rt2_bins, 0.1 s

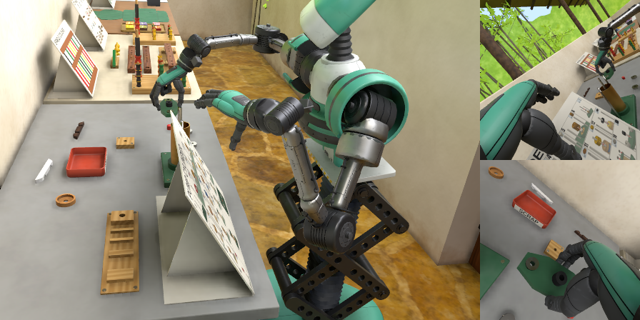R 498 -301 968, -3 3 -100, 100 1 -3, 52, tips 15 13 124, 24 80 125, 6 80 125, -10 43 56, -22 42 51. L 410 205 1118, 31 -52 -80, -41 69 -60, 96, tips 15 12 123, 21 -106 124, 4 -106 125, -13 -107 122, -28 -104 102. Base. Camera 584 1169 1536, -20 -86 -46, -98 19 7

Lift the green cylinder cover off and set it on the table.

0 129 124 109 128 128 128 158 128 128 128 128 128 128 128 128 128 128 128 128 128 128 128 128 128 128 128 128 128 0 128 128 128 128 128 128 128 128 128 128 128 128 128 128 128 128 128 128
